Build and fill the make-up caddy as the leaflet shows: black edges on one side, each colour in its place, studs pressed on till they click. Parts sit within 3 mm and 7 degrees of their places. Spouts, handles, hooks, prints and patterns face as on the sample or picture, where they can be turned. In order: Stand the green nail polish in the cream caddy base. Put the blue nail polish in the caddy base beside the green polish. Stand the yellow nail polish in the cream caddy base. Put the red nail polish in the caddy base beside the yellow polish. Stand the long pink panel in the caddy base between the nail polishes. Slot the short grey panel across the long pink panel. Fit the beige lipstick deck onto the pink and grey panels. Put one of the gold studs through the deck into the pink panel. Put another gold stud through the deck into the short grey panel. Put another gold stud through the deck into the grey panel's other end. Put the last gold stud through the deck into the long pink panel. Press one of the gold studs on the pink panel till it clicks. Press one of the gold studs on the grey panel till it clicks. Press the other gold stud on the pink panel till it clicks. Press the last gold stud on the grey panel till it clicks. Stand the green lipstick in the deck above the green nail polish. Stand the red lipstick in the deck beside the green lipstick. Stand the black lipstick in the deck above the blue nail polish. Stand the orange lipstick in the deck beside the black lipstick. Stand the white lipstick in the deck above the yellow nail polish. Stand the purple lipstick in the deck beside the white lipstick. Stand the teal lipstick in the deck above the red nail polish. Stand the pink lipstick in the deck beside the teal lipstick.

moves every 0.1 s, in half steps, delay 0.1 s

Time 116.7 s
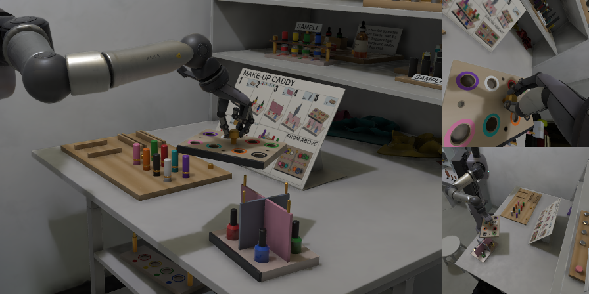C517 R508584546497600497595503530013t513527604i520551605m505555605r491536547e421547505

R552502413498550500500
R550504413498550500500
R550506415498550500500
R545510423498546500500
R538514436498538500500
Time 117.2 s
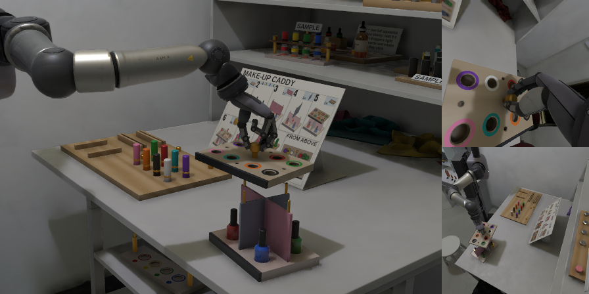C517 R519586528496600497600504495013t513527604i520551605m505555605r491536547e426545507

R527520454498528500500e517504511
R516524471498518498500e513512509
R507520486e506510504
R502514496
R500506500500502500500
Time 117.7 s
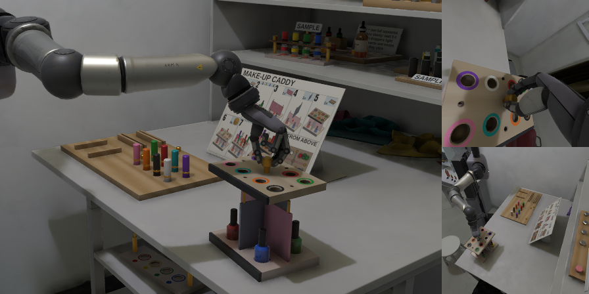C517 R523591521496600497598504482013t513527604i520551605m505555605r491536547e428547509

hold
hold
Rt500514496i498494498m500490496r500501500
hold
hold
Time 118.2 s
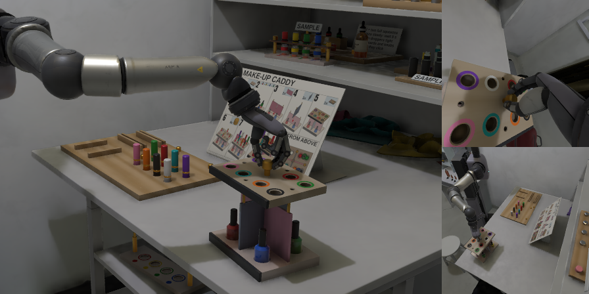C517 R523592521496600498598504482013t512526605i520551605m506555605r491536547e428547509

hold
hold
R498494506
hold
hold
hold
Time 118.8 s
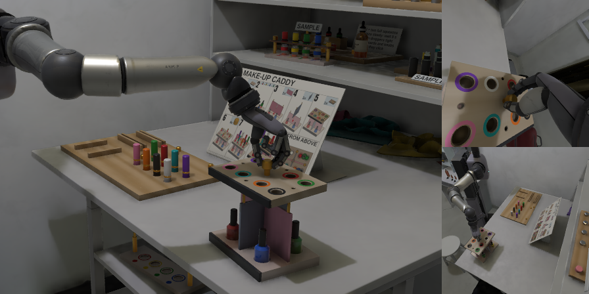C517 R523591521496600498598504482014t512526605i519551605m506555605r491536547e428547509

Rt502515495
hold
hold
R500500506498504500500
R499504508496510500500
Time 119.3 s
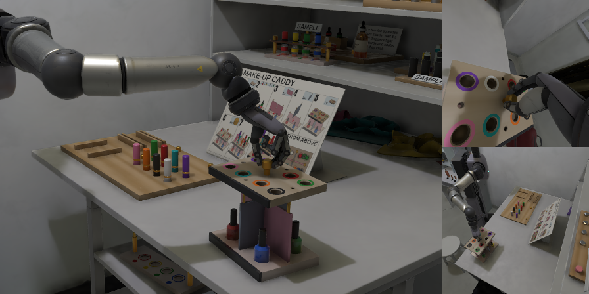C517 R523591521496600498598504482013t512526605i519551605m506555605r491536547e428547509

R499508510494512502500
R499506508494512502500
R497504508
R498500506498506500500
R498498504
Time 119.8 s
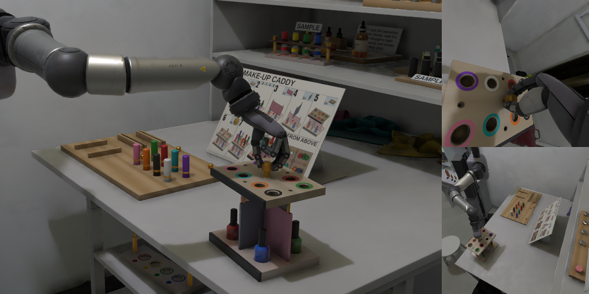C517 R523593522495600495597504475013t512526605i519551605m506555605r491536547e430546510

R498498502498502500500
hold
hold
hold
hold
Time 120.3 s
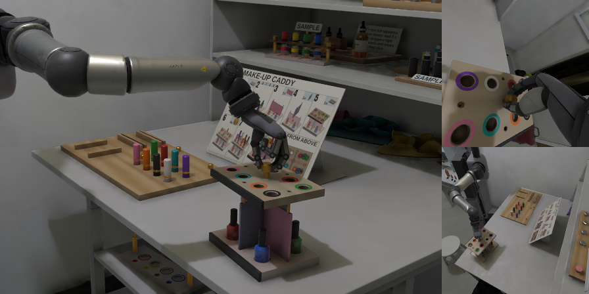C517 R523594522495600494596504474013t512526605i519551605m506555605r491536547e430546510

R498500504500498500500
R500504504
R500508502498498502500
R498510502
R498512502
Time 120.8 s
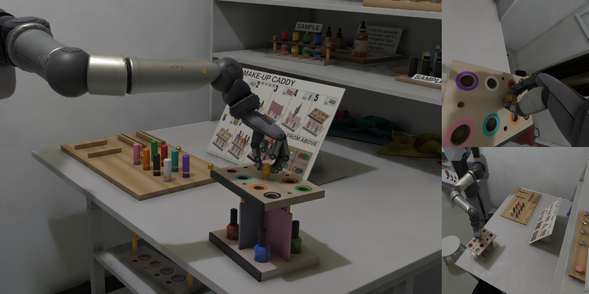C517 R523595523494600494597504474013t512526605i519551605m506555605r491536547e430546510

R498512502
R498512502
R498510504
R498510504
R498510504
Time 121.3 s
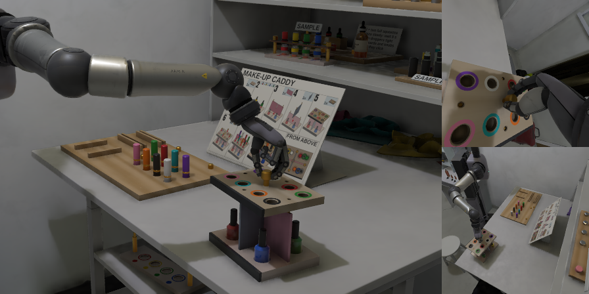C517 R523598523494600494597504475013t512526605i519551605m506555605r491536547e430546510

R498512502
R498510502
hold
hold
hold
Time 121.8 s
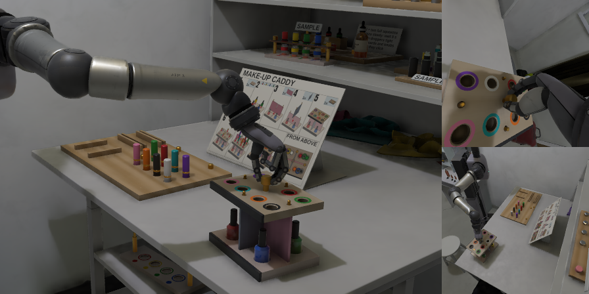C517 R523601523494600494597504475013t512526605i519551605m506555605r491536547e431547510

hold
Ri499495498m499490495
R500498502
hold
hold
R498498502
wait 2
Rt501509497i500497499m500494497
Rt500502500i500499500m500499500
Rt500499500i500501500m500501500
Rt500497500i500503500m500502500
Rt500497500i500504500m500503500
Rt500493500i500507500m500506500r500499501
Ri500507500r500499504
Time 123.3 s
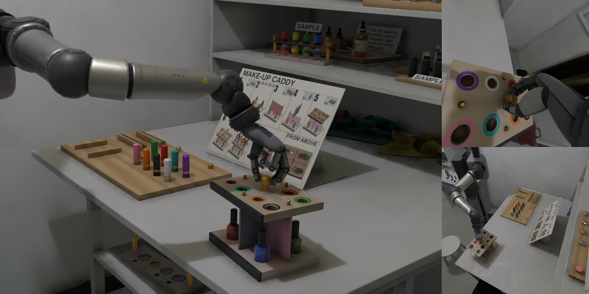C517 R523601523494600493597504475022t512522605i520555605m505558605r491536547e431547510

Rm500502500
Rr500499505
R500496502r500499504
R500482502r500499504
R498464504t501503500i500498501m500497500r500499503
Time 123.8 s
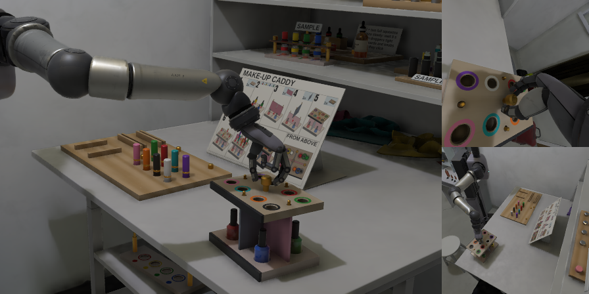C517 R523600523494600494597504475030t512518605i520560605m505561605r491534553e431546510

R491454521500496498500t501506499i500499500m500498499
R483454545500492498500t500503500i500499500m500498500
R473464578502486498500t500505499i500498499m500498499
R463476610502482500500t500499500i500499500m500499500
R455488629502480500500t500499500e502506502
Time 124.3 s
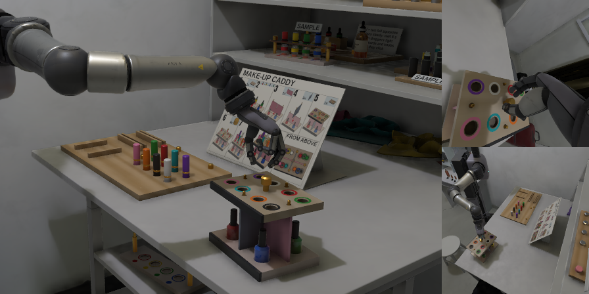C517 R520593533495600494598504481022t513523604i520558605m505557605r491534555e429545509

R451494639502478500500e510504507
R448498641502478498500
R448502643502478498500
R448506643502478498500
R448508643502478500500
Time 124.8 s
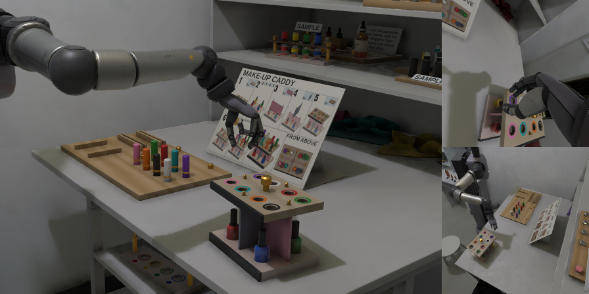C517 R510593561497600494600503496024t512521604i520558605m505557605r491534555e433545512

R448512641502476500500
R448514641502476500500
R450516641502476500500
R448518641502478500500
R448520641502478500500
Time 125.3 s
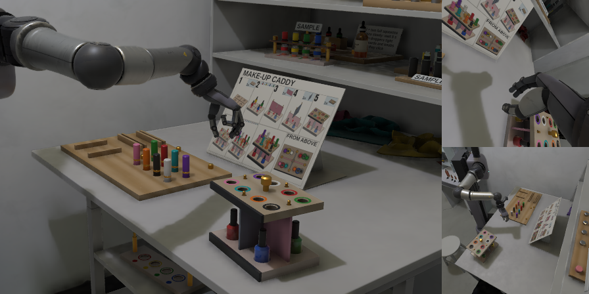C517 R500596589498600495599503512024t512521604i520558605m505557605r491534555e443544521

R451524639502478498500
R451526639502478498500
R451530637504478498500
R449532637504478500500
R449534637502478500500
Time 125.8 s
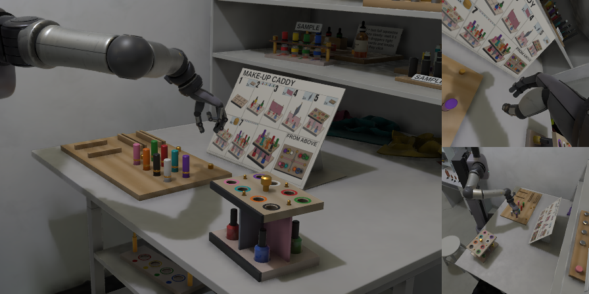C517 R490601617499600496596502527024t512521604i520558605m505557605r491534555e455542539

R451534637502478500500
R451536637502478500500
R451540635504478500500
R449542633504478500500e512512623
R451546633504478500500e504518623
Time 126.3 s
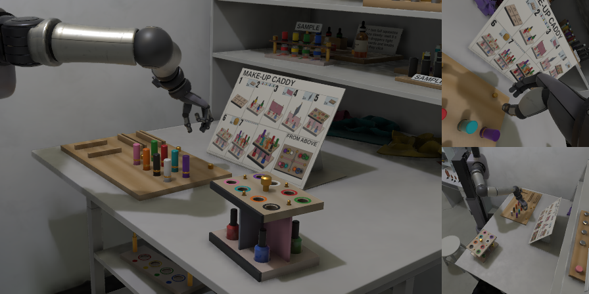C517 R481609645500600498591501541024t512521604i520558605m505557605r491534555e462541564

R451548633502478500500e494526624
R451550633502478500500e484528625
R449552631502478498500e476528621
R451554625504480498500
R456556613504482498500
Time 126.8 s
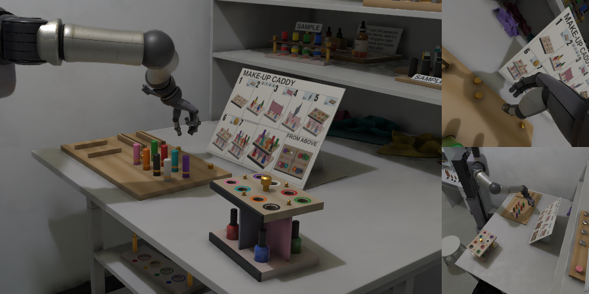C517 R472620671500600499584501555024t512521604i520558605m505557605r491534555e459547589

R468552584502486500500
R478548553502490500500
R488534525
R495518510
hold
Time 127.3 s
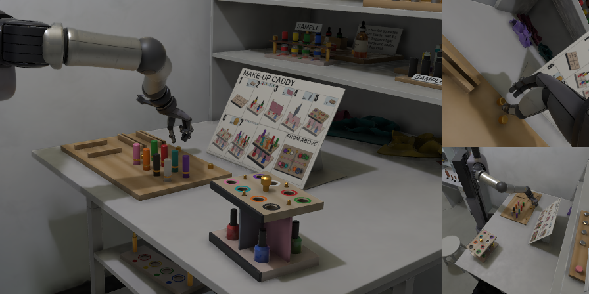C517 R468629683500600500580500560024t512521604i520558605m505557605r491534555e454551601

R498502500
hold
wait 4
R498496498
hold
R498496498
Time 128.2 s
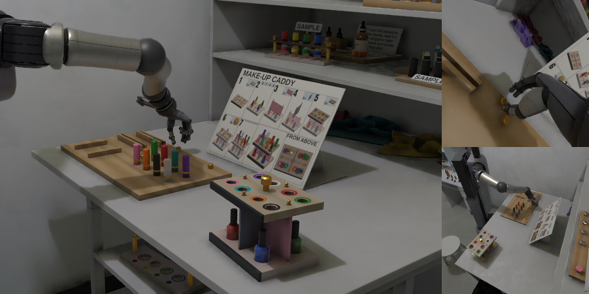C517 R468629683500600500580500560024t512521604i520558605m505557605r491534555e454552601

hold
hold
R498508498
R496518498t500502500i500498500m500498500
R496526498t500504499i500499500m500499500
R496526498t500503500i500498500m500498500
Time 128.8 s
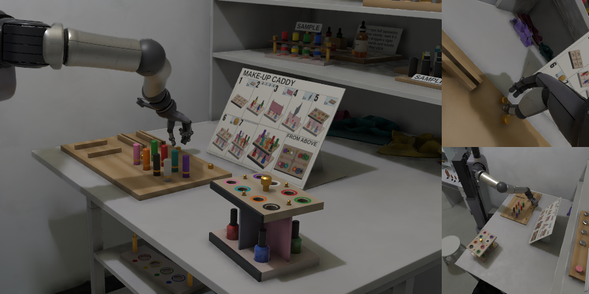C517 R468632683500600500580500560021t513523604i520557605m505556605r491534555e453553601

R496518498t500504500i500496500m500496500
R498512500
Rt500503500i500496500m500496500
Rt500504500i500496500m500496500
Ri500496500m500496500
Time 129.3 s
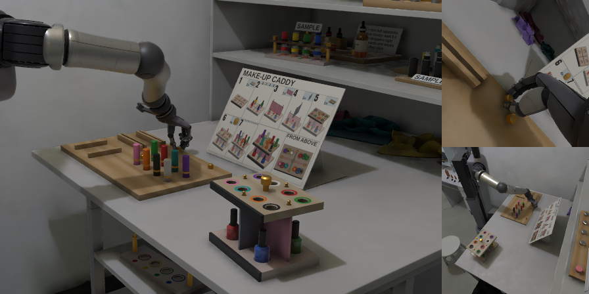C517 R467634683500600500580500560012t513527604i520552605m505552605r491534555e453554602

Rt500502500i500495500m500496500
Rt500501500i500499500m501500500
Rt501506498i499498499m500499499r500500499
Rt501511496i499497498m500498498r500500498
Rt501512496i499495498m500496498
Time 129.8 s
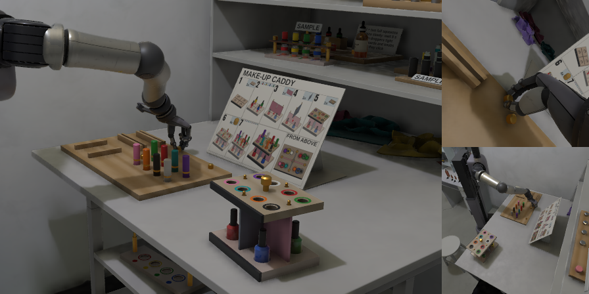C517 R467634683500600500580500560009t513529604i520551605m505550605r491534554e453554602

R498488496r500500498
R501470492i499493498m500495498r500500498
R506450470r500500498
R516434439r500500498
R528428408
